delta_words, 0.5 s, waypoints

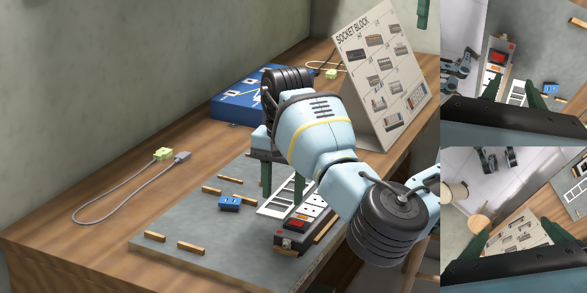R 474 408 1512, 0 100 0, -85 0 -52, 110. L 111 638 1158, 0 100 1, -90 0 43, 50. Base. Camera 733, 0 42 91, 100 0 0

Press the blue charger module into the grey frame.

R away 1 tipaway 0 L left 95 down 17 away 75 ccw 13
